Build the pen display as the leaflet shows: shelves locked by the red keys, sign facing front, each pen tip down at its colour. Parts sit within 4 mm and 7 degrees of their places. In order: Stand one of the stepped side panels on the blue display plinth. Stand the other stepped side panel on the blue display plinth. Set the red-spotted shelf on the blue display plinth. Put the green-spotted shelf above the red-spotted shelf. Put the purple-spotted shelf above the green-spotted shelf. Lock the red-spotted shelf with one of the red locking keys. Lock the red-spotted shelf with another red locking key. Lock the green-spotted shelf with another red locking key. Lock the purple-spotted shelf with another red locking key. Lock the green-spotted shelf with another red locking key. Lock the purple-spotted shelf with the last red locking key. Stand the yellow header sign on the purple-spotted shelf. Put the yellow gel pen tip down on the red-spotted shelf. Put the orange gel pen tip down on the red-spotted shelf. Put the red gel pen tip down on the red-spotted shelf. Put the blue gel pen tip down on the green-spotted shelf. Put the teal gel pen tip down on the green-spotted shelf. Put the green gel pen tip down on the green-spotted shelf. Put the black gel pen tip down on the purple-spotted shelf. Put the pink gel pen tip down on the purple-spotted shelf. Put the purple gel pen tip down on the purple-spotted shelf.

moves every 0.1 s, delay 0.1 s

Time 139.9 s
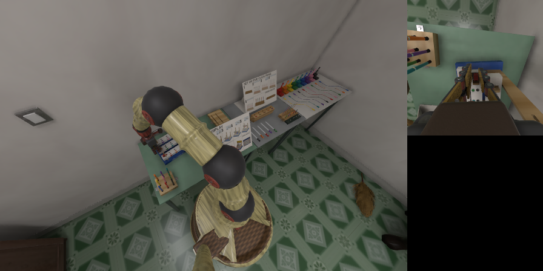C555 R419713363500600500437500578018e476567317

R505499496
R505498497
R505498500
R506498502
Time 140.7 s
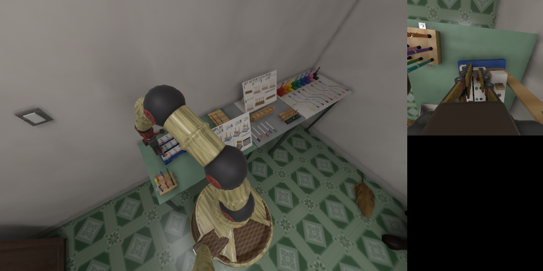C555 R422713362500600500437500578018e477566317

R501498500
R500497499
R500497498
R500497499
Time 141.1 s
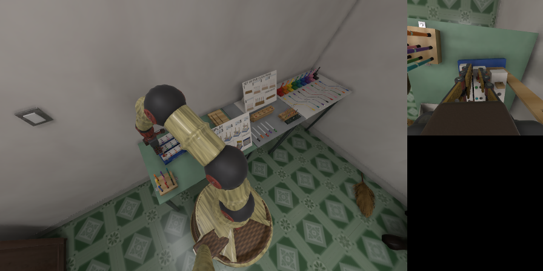C555 R422713363500600500437500578018e477566317

hold
hold
R501491499
R502483499
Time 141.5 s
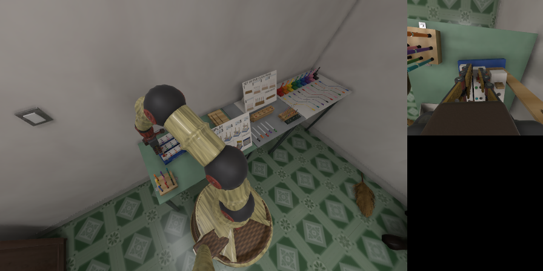C555 R422712362500600500437500578018e477565317

R506474500
R513473501500501500508
R515479502500507500500
R517492502500515500500
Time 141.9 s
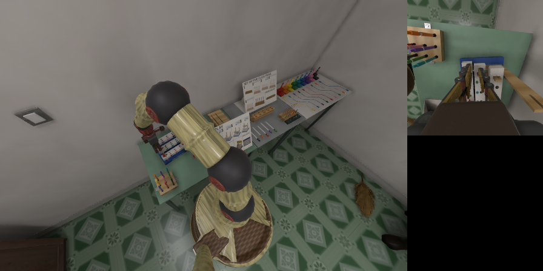C555 R425703363500600501438499578018e483559314

R523505502500526499500
R529512504501534499500
R537517505502539499500
R543520505502541499500
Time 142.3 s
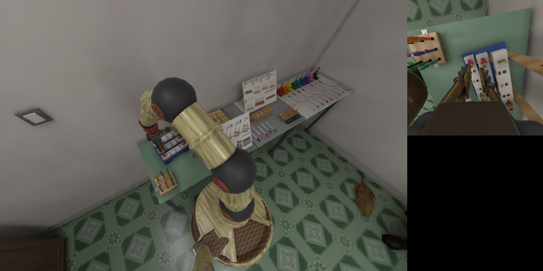C555 R434706364501600501471499596026e486559315

R546522505502542499500
R545522505502542499500
R544523505502541499500
R544523506502541499500
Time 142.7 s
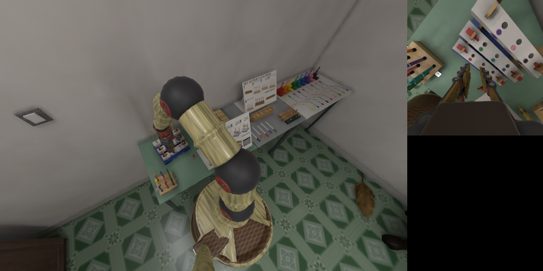C555 R451715366503600503529496596026e490561319

R545523505502542499500
R544522506503541499500
R542521504502539499500
R538519504502535499500
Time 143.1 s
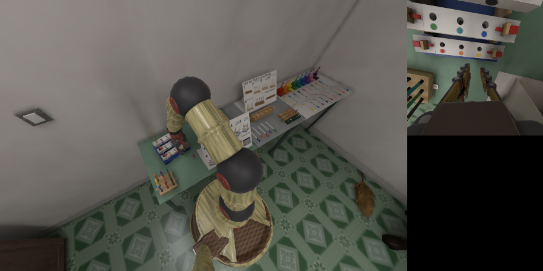C555 R468725369506600503576493565026e495565325

R532515503502529499500
R526512502502523499500
R517507502501516499500
R511504501501510499500
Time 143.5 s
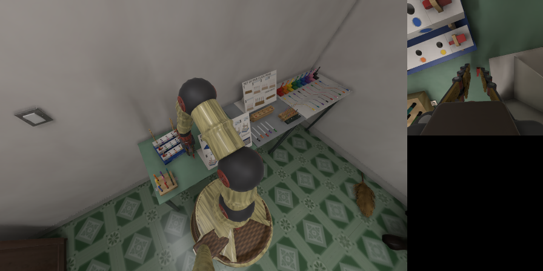C555 R479731370508600502595492531026e498569328

hold
R502499499500501500500
hold
hold
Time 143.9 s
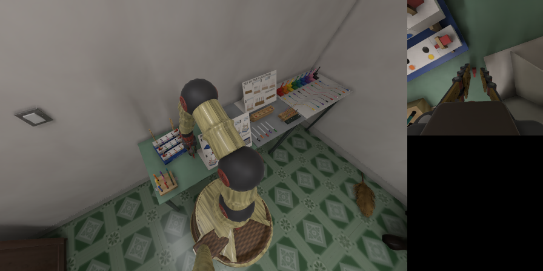C555 R481732370508600502596491525026e499569329

hold
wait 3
R501505500
R501512500
R501515499
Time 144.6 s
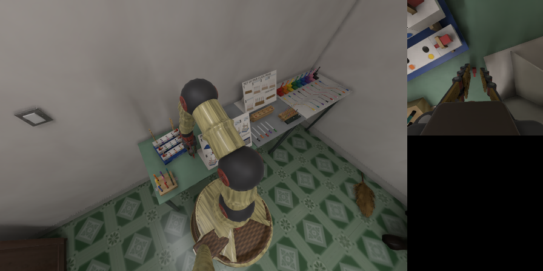C555 R481734370509600502596491526026e498571331

R500512499
hold
R501501499
hold
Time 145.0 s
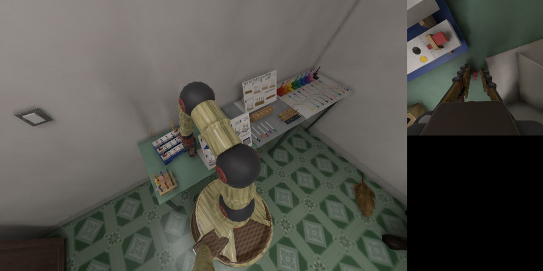C555 R481738370509600502596491526026e497573332

R501499500500500500474
hold
hold
hold
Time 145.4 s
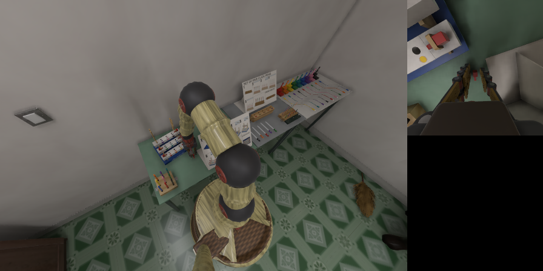C555 R481738370509600502596491526026e497574332

R501498499
hold
hold
hold
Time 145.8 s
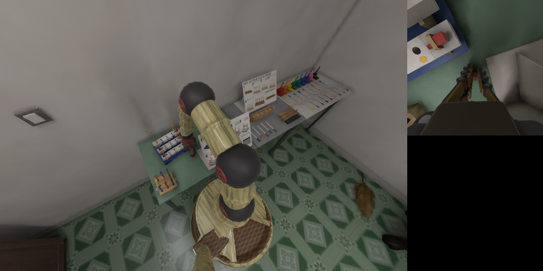C555 R481738370509600502596491526012e497573332

hold
hold
hold
hold
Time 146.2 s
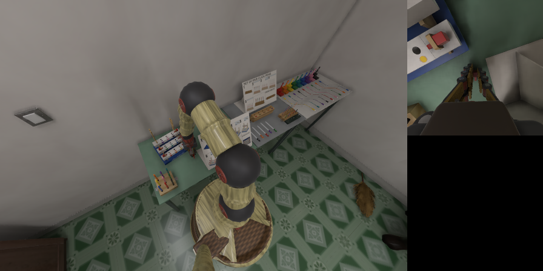C555 R481738370509600502596491526011e497573332

R501492500
R500483500
R495469500
R490461498500499500500
